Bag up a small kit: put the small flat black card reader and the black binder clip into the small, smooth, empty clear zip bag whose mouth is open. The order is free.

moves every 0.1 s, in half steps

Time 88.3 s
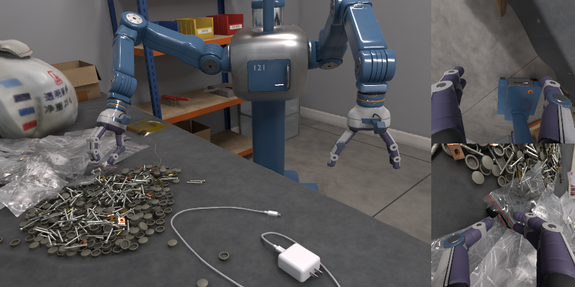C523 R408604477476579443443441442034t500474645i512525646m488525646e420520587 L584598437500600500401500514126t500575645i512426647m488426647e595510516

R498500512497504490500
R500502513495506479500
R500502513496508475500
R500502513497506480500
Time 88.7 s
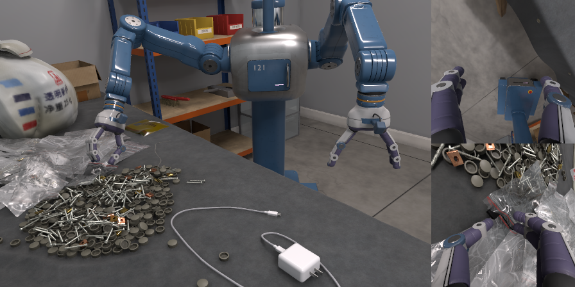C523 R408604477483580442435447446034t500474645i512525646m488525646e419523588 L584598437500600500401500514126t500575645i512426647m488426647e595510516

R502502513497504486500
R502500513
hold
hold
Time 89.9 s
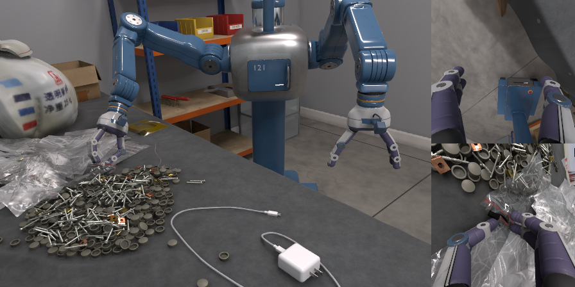C523 R408605476473575440429443459018t500483643i512519645m488518646e420521586 L584598437500600500401500514126t500575645i512426647m488426647e595510516

R499496504491522501500t500495502i500502501m500502501
R499496504490520498500m500504501
R496496505492518499500
R495498507494512500500
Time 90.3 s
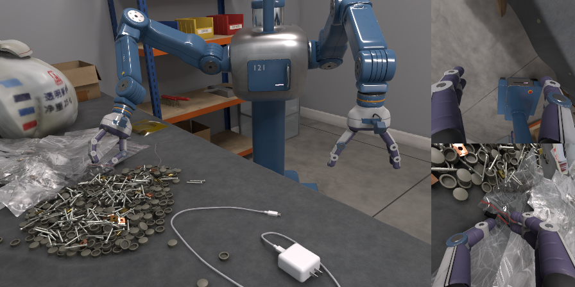C523 R408605475465572440424441473025t500478645i512521646m488521646e423518581 L584598437500600500401500514126t500575645i512426647m488426647e595510516

hold
hold
Rt500498500
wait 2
Rt500498501
Rt500501501i500497500m500497500
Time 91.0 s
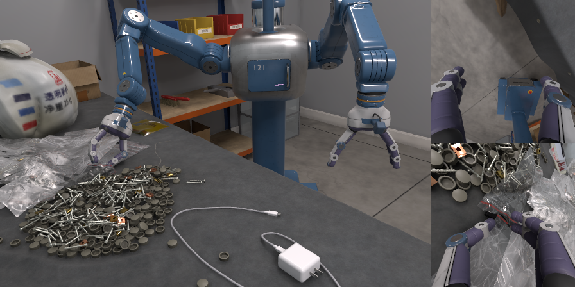C523 R408605474465571439424440474026t500478645i512521646m488521646e423517581 L584598437500600500401500514126t500575645i512426647m488426647e595510516

R495492513t500503500i500495500m500495500
R496486518502500501500t500504500
R501484515510488512500t500503500i500498500m500498500
R505488508521474529500t500504499i500498499m500498499
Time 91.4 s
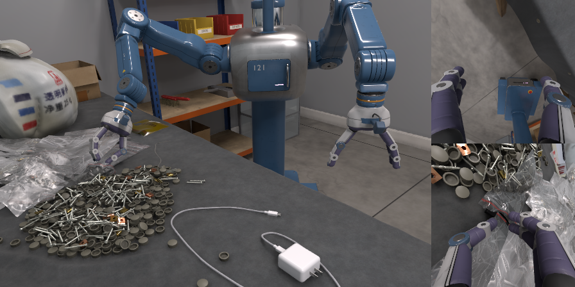C523 R409603476465572440427439470018t500482645i512517646m488517646e423517583 L584598437500600500401500514126t500575645i512426647m488426647e595510516

R509490503527464537500t500502500i500498500m500498500 L502498505
R510494502528462540500
R509498503530462541500t500504498i500497499m500497499
R509498503531464539500t500501500i500499500m500499500
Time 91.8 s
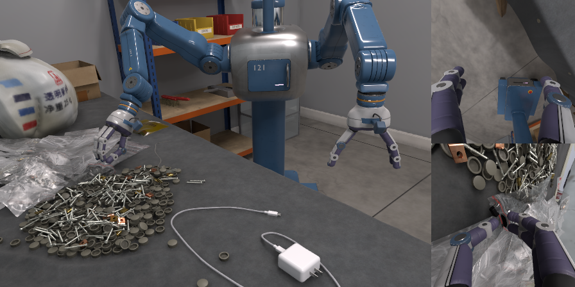C523 R411602474458573445464432437013t500485644i512515646m488515646e429510575 L584598437500600500401500514126t500575645i512426647m488426647e595510516

R509500503529464538500t500504499i500498499m500498499
R508502503529462538500t500498501i500501501m500501501
R506506502529462538500t500502500i500498500m500498500
R506508500528462540500t500498501i500501501m500501501
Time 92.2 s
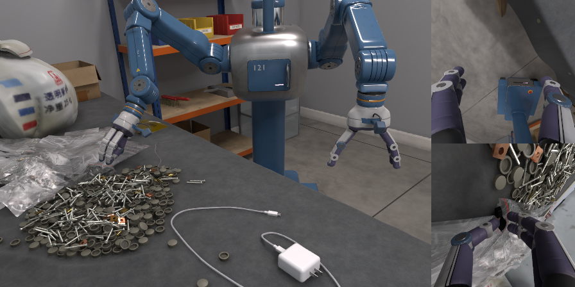C523 R413603473453571448504443418011t500486645i512514646m488514646e436506568 L584598437500600500401500514126t500575645i512426647m488426647e595510516

R506512500529464538500
R504512499531464539500
R502510501530476530500
R499508502532490518500
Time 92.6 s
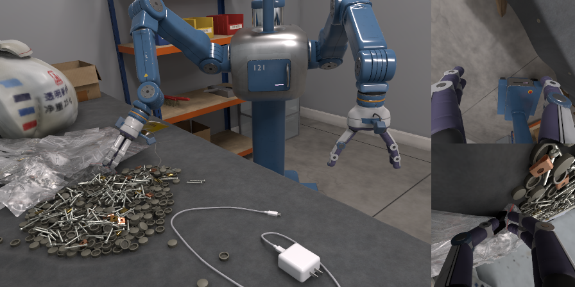C523 R414606472446570453534467412014t500485645i512516647m488515647e442505560 L584598437500600500401500514126t500575645i512426647m488426647e595510516

R499508502530498511500
R499510502525500507500
R499508504516502504500i500497499
hold
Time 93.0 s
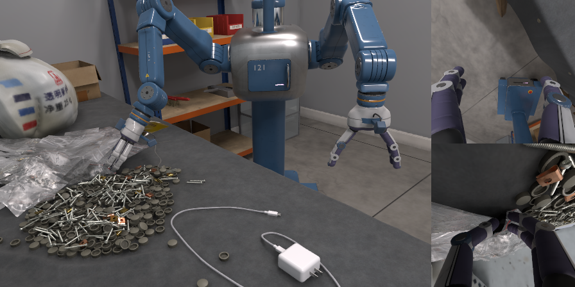C523 R415607472442573463536482408014t500484645i512516647m488515647e451503552 L584598437500600500401500514126t500575645i512426647m488426647e595510516

Ri500497500
hold
hold
hold
Ri500497499
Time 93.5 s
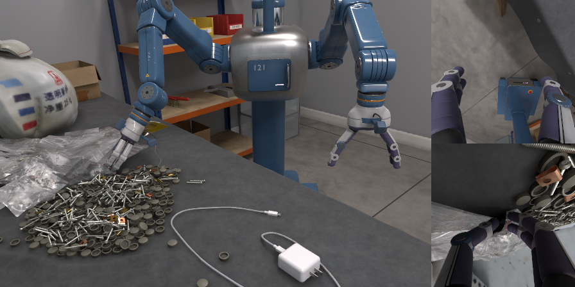C523 R415607472442573463536482408014t500484645i512516647m488515647e451503552 L584598437500600500401500514126t500575645i512426647m488426647e595510516

hold
Ri500496499
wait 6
Ri500495499
hold
hold
hold
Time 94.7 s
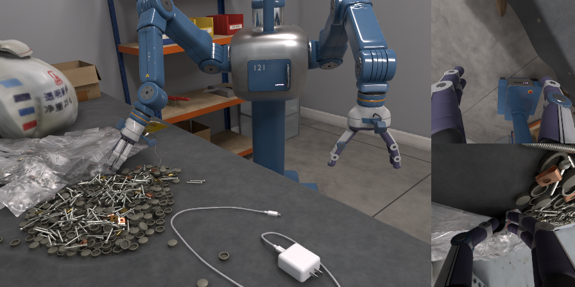C523 R415607472443573463536482408014t500484645i512515647m488515647e451503552 L584598437500600500401500514126t500575645i512426647m488426647e595510516

hold
hold
Ri500495499
Rt500500501
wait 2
Ri500494499
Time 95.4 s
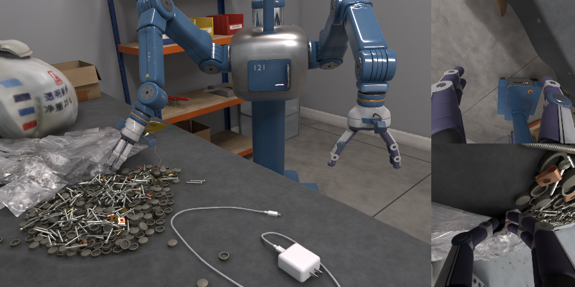C523 R415607472443573463536482408014t500484646i512515647m488515647e451503552 L584598437500600500401500514126t500575645i512426647m488426647e595510516

hold
Rt500501499
hold
Ri500495498
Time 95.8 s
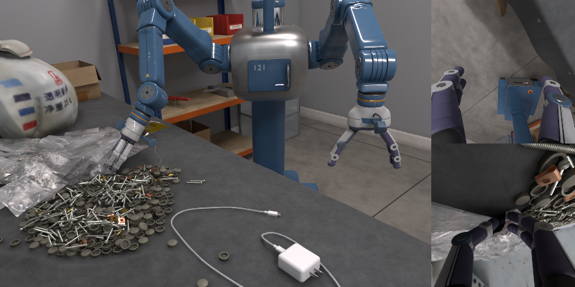C523 R415606472443573463536482408014t500484646i512515647m488515647e451503552 L584598437500600500401500514126t500575645i512426647m488426647e595510516

hold
hold
Ri500495498
hold
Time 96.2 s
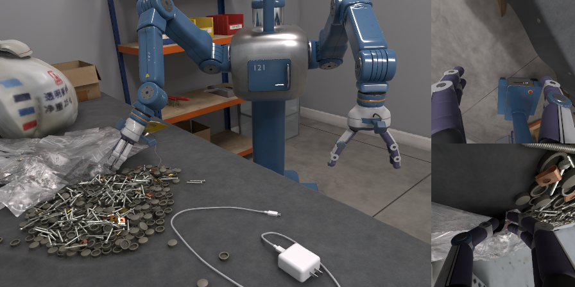C523 R415607472443573463536482408014t500484646i512515647m488515647e451503552 L584598437500600500401500514126t500575645i512426647m488426647e595510516

hold
hold
hold
hold
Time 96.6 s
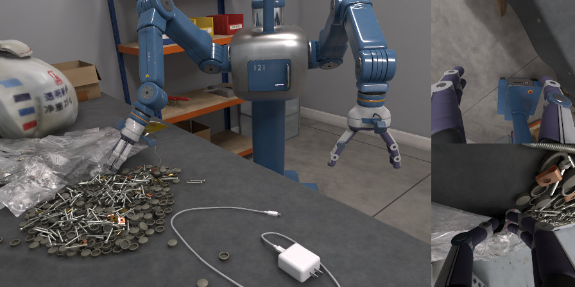C523 R415607472443573463536482408013t500484646i512514646m488515647e451503552 L584598437500600500401500514126t500575645i512426647m488426647e595510516

Ri500496499
hold
Rt500500499
Ri500497499
hold
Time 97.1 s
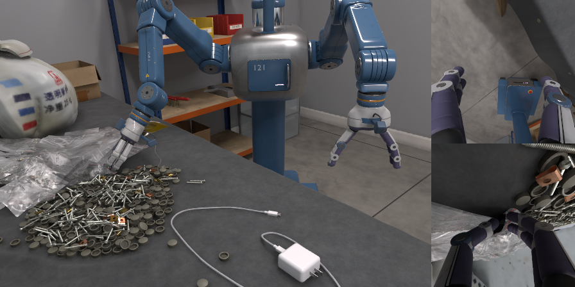C523 R415607472443573463536482408013t500484645i512514646m488515647e451503552 L584598437500600500401500514126t500575645i512426647m488426647e595510516

hold
Rt500500501i500497500
Ri500498500
Rt500502499m500497499
Rt500505498i500496499m500494498
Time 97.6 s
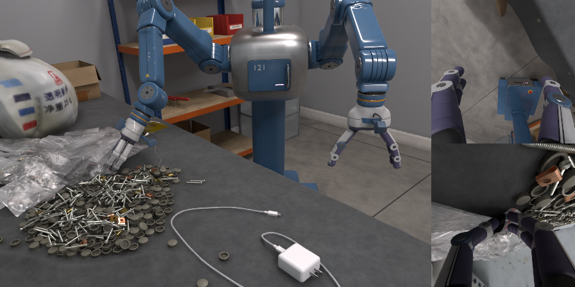C523 R415607472442573463536482408013t500484645i512514646m488515647e451503552 L584598437500600500401500514126t500575645i512426647m488426647e595510516

Rt500504499i500497499m500496499
Rt500502500
Rt500500501i500498499
Rt500497501i500501500m500504501
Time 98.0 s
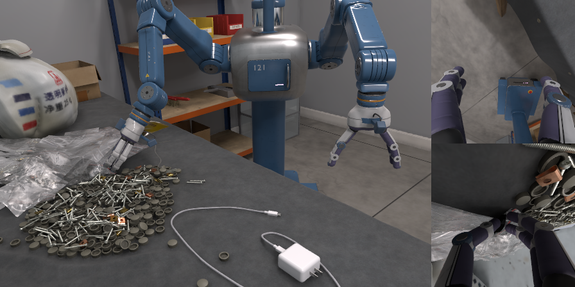C523 R415607472442573464536482408009t500487645i512514646m488511646e451503552 L584598437500600500401500514126t500575645i512426647m488426647e595510516

Rt500497501
Ri500501501
hold
hold
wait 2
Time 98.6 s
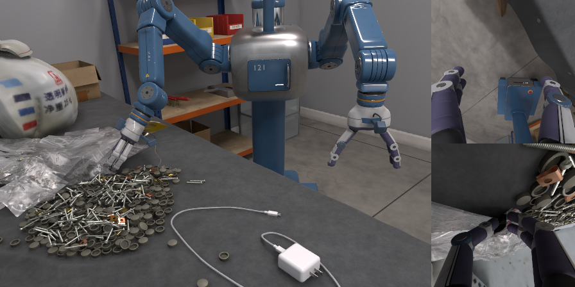C523 R415607472442573464536482408014t500484646i512515646m488514646e451503552 L584598437500600500401500514126t500575645i512426647m488426647e595510516

hold
hold
Ri500501501
hold
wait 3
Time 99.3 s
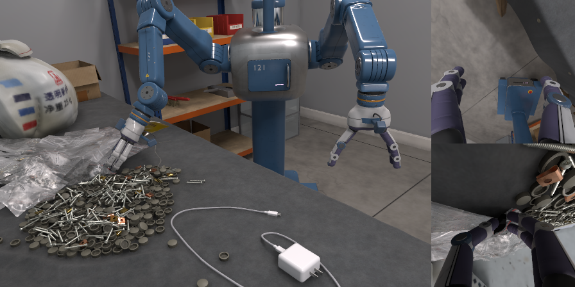C523 R415607472442573464536482408014t500484646i512515646m488514646e451503552 L584598437500600500401500514126t500575645i512426647m488426647e595510516

hold
hold
Ri500501502
hold
hold
Ri500501501
hold
hold
Ri500502500
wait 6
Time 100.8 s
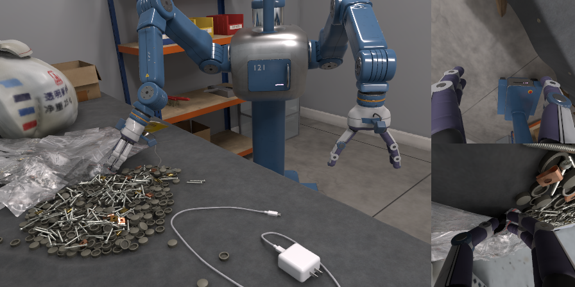C523 R415607472442573464536482408014t500484646i512515646m488514646e451503552 L584598437500600500401500514126t500575645i512426647m488426647e595510516

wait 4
Ri500502501
hold
hold
hold
R497504509491492497500t500501499i500501500
R495504513482484496500t500505498i500498499m500498499
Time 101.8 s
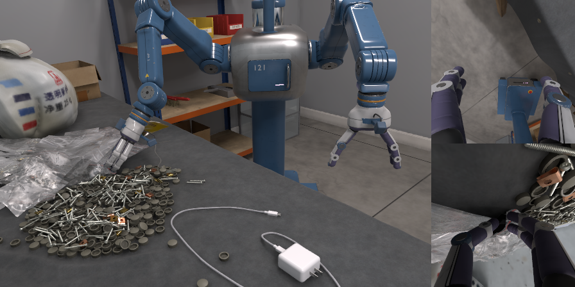C523 R415607472445572458539478411013t500484645i512515646m488514646e449504554 L584598437500600500401500514126t500575645i512426647m488426647e595510516

R496504516482478496500t500508497i500495498m500495498
R498502516487472495500t500508497i500493498m500494498
R497502514493468495500
R495500513497468497500i500495499m500497499
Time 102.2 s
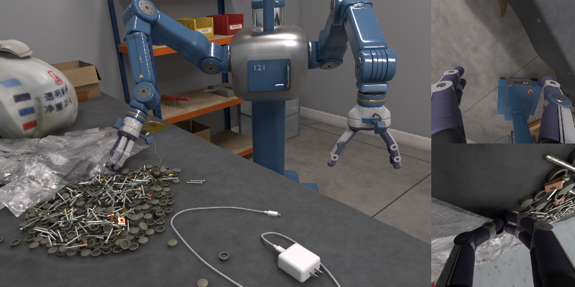C523 R415607473458569442557470423001t500492642i512511645m488509645e434509567 L584598437500600500401500514126t500575645i512426647m488426647e595510516

R495498515498468499500t500502500m500498500
R495498515499472502500i500496499m500498500
R493498512500484500500
Rt500502500i500496499m500498500
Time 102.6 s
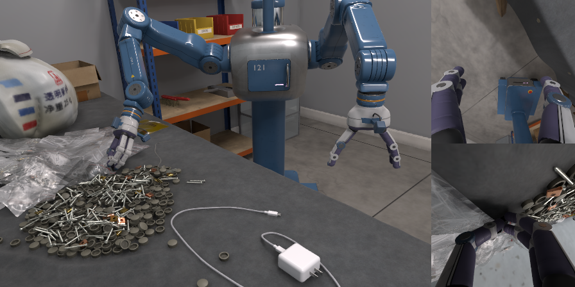C523 R415607474468569435569470434000t500494642i512511645m488507644e424517579 L584598437500600500401500514126t500575645i512426647m488426647e595510516

Ri500495499
R497498509m500498500
Rt500493503i500501501m500504502
Rt500492504i500501502
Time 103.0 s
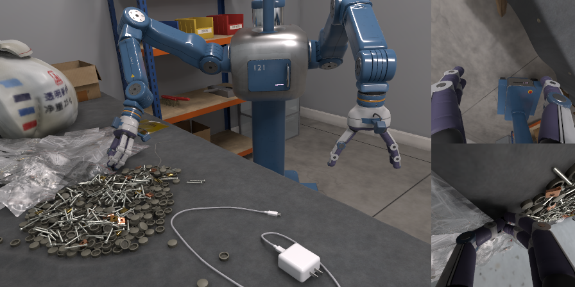C523 R416607474468569435569470434000t500492644i512510645m488508645e424517579 L584598437500600500401500514126t500575645i512426647m488426647e595510516

Rt500494503i500502502
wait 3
Ri500503502
hold
R493500508498502499500t500497500i500507502m500503500
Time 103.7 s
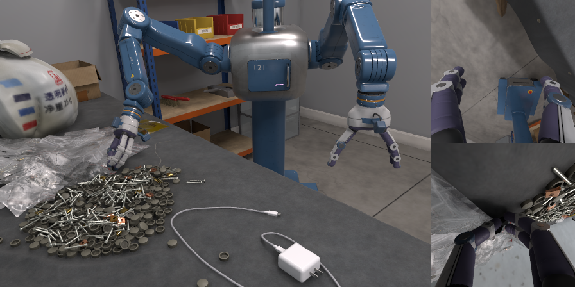C523 R416607474468569435569470434005t500488646i512509646m488510646e424517579 L584598437500600500401500514126t500575645i512426647m488426647e595510516

R492494510490506492500t500485500i500521501m500515500
R491488512480514484500t500480499i500526500m500519500
R491482514470532478500t500478499i500518499
R492482510465548474500t500481499i500507499
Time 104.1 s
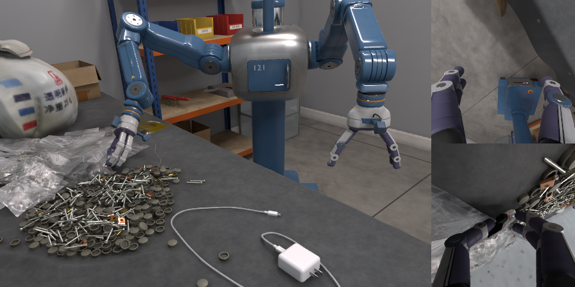C523 R415606474468565431562460433032t500477645i512528647m488524647e421521583 L584598437500600500401500514126t500575645i512426647m488426647e595510516

R495486502473556475500t500486500i500500499
R498490495489556479500i500498500
R496494492499558480500
R495496492503558480500t500495501
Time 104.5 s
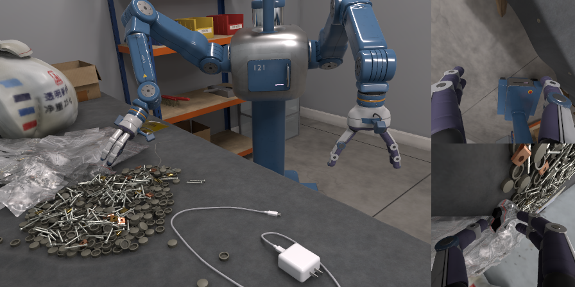C523 R414603473451562438525442423049t500465644i512531646m488530647e435508567 L584598437500600500401500514126t500575645i512426647m488426647e595510516

R492498493509552480500t500496502
R489502494517546476500t500498502
R488504491524536475500t500499502
R489506490527526472500t500499502
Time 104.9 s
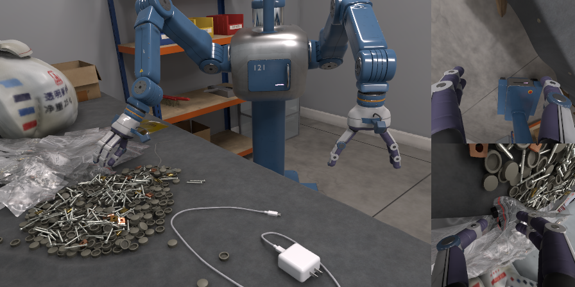C523 R412603471444577468484452414049t500464645i512530647m488530647e450503553 L584598437500600500401500514126t500575645i512426647m488426647e595510516

R489508490530518470500t500500501
R490510492529512472500t500501501
R493510495525508477500t500502500
R497510497521504484500t500503500
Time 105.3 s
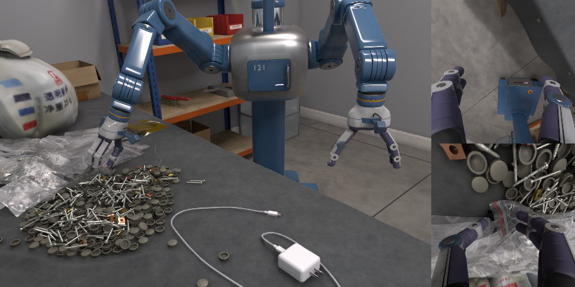C523 R410605468458590491468476408048t500465646i512530647m488530647e454509544 L584598437500600500401500514126t500575645i512426647m488426647e595510516

R499508502512502491500t500503500
Rt500503500
hold
Rt500502500
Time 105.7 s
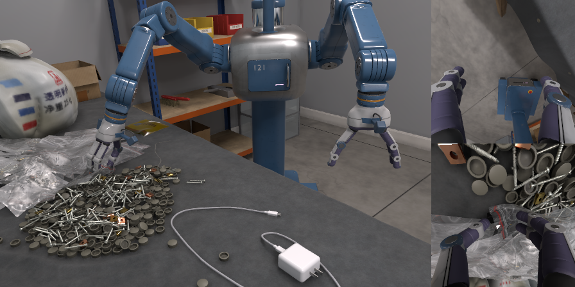C523 R411606468462592496467483407045t500468646i512530647m488530647e454512542 L584598437500600500401500514126t500575645i512426647m488426647e595510516

hold
Rt500502499
hold
hold
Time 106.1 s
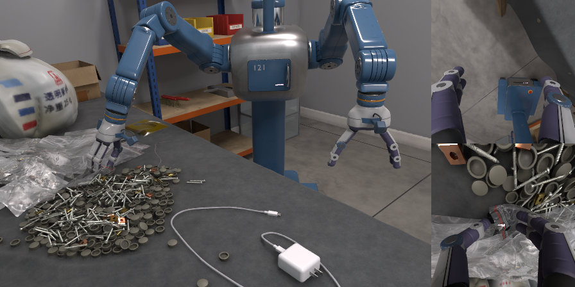C523 R411606468462592496467482407044t500469646i512530647m488530647e454512542 L584598437500600500401500514126t500575645i512426647m488426647e595510516

hold
hold
hold
hold
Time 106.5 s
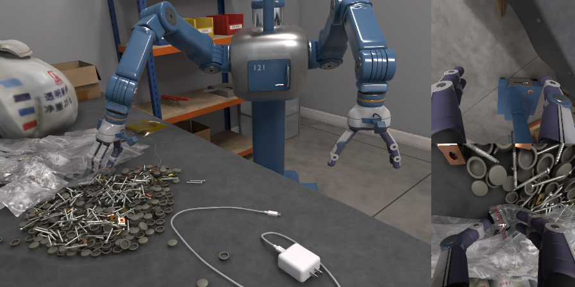C523 R411606468462592496467482407044t500469645i512530647m488530647e454512542 L584598437500600500401500514126t500575645i512426647m488426647e595510516

R495502509504502499500t500501500i500499500m500499500
R495504509507504498500t500504499i500496499m500497499
R497504508505504498500t500507499i500494499m500494499
R497502508503504499500t500508499i500493499m500493499
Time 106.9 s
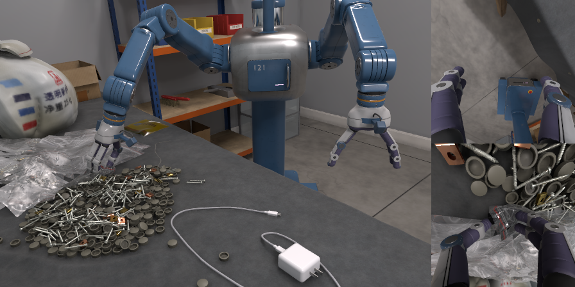C523 R411606467463593500465486407040t500471645i512529646m488527646e455513540 L584598437500600500401500514126t500575645i512426647m488426647e595510516

R497502509t500508499i500493499
R497502509502502501500t500508499i500492499m500496500
R498502512502500501500m500497500
R501502515500498500500
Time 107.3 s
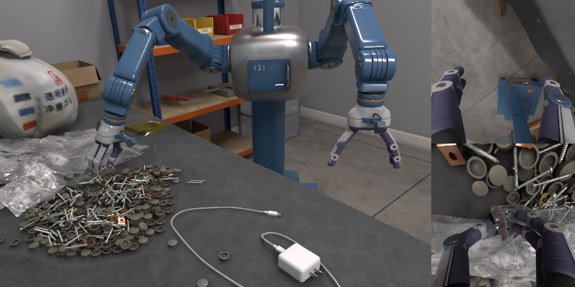C523 R411607468463593500465486407033t500475645i512528646m488521646e455514540 L584598437500600500401500514126t500575645i512426647m488426647e595510516

R501500520500496500500
R503500522502494501500t500504499i500493499m500501500
Rt500502499i500494499
Rt500501500m500502501
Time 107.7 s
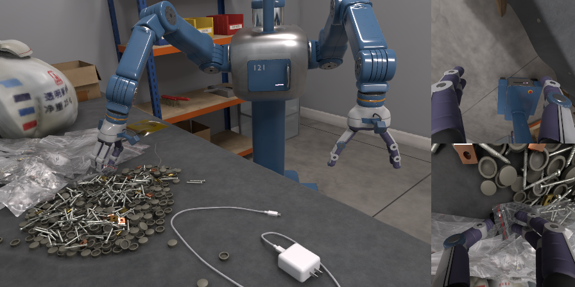C523 R412606470463593499469486406034t500475645i512529647m488522646e454511542 L584598437500600500401500514126t500575645i512426647m488426647e595510516

R498502512t500501500i500495500m500502501
Rt500501500
hold
Rm500501500
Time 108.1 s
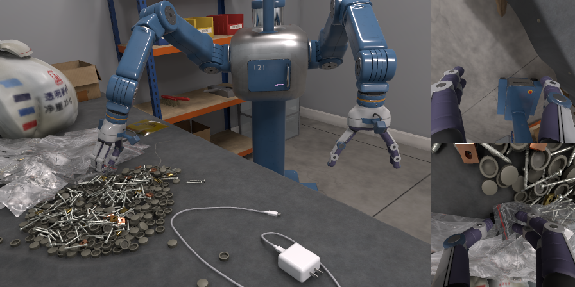C523 R412606470463593499468486406035t500474645i512529647m488523646e454511542 L584598437500600500401500514126t500575645i512426647m488426647e595510516

Rt500501500i500496499
Rt500500501
Rm500501500
Ri500496500
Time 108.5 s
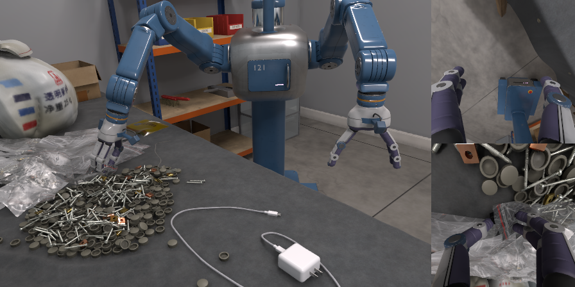C523 R412606470463593499468487406035t500474646i512529647m488524646e454511542 L584598437500600500401500514126t500575645i512426647m488426647e595510516

hold
hold
hold
R497502508t500500499i500495499
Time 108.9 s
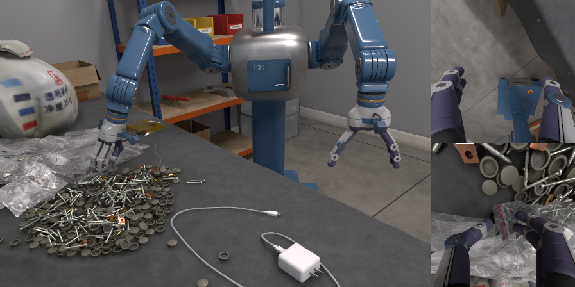C523 R412606470463593499468487406036t500474646i512529647m488524647e454511542 L584598437500600500401500514126t500575645i512426647m488426647e595510516

hold
hold
Rt500501500
hold
Rm500499500
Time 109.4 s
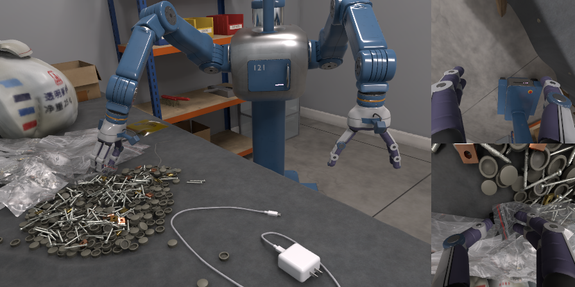C523 R412606470463593499468487406036t500474645i512528647m488524647e454511542 L584598437500600500401500514126t500575645i512426647m488426647e595510516

hold
hold
hold
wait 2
Rm500501500
